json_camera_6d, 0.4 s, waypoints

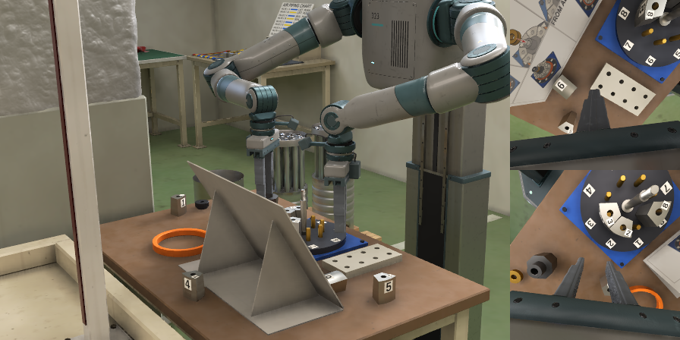R 27 61 1995, 3 96 28, -37 27 -89, 45. L 198 132 1684, 3 96 28, 30 -27 92, 0. Base. Camera 725, -3 -96 -28
{"right": {"position": [0.027, 0.061, 1.995], "rotation": [0.927, 0.078, -0.366, -0.373, 0.272, -0.887], "gripper": 0.045}, "left": {"position": [0.198, 0.132, 1.684], "rotation": [-0.955, -0.050, 0.294, 0.296, -0.274, 0.915], "gripper": 0.000}, "base": [0.000, 0.000, 0.000]}

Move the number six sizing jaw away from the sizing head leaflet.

{"right": {"position": [-0.027, 0.056, 2.027], "rotation": [0.751, 0.163, -0.640, -0.659, 0.233, -0.715], "gripper": 0.045}, "left": {"position": [0.183, 0.171, 1.652], "rotation": [-0.998, 0.046, -0.041, -0.052, -0.272, 0.961], "gripper": 0.052}, "base": [0.000, 0.000, 0.000]}
